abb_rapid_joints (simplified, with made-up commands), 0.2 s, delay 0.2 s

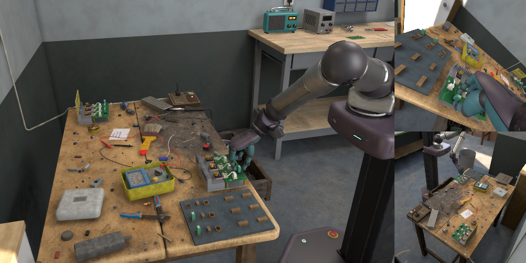R joints -34 69 -55 127 -36 -56 67, 469 -76 55, 5 0 -100, 99 -9 5, 7, tips 15 31 124, 15 63 126, 7 43 70, -10 40 63, -22 39 56. Torso joints 692. Base. Camera 860 867 714, -22 -86 -46, -97 25 -1
MoveAbsJ [-34.5,69.0,-54.7,127.3,-36.4,-56.0,66.5], v10, fine, tool0;
g_MoveTo 7.4;
Set_thumb [15.1,30.6,124.3];
Set_index [15.3,63.4,125.9];
Set_middle [6.7,42.6,70.0];
Set_ring [-9.6,40.2,62.5];
Set_little [-21.6,39.1,56.2];
Set_torso [691.7];
Set_base [0.0,0.0,0.0];

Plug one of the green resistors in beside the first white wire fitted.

MoveAbsJ [-34.9,66.5,-56.3,127.7,-40.1,-55.2,67.0], v50, fine, tool0;
g_MoveTo 7.2;
Set_thumb [15.1,30.7,124.3];
Set_index [15.2,62.8,125.9];
Set_middle [6.7,42.8,73.1];
Set_ring [-9.6,40.2,65.8];
Set_little [-20.6,39.1,59.0];
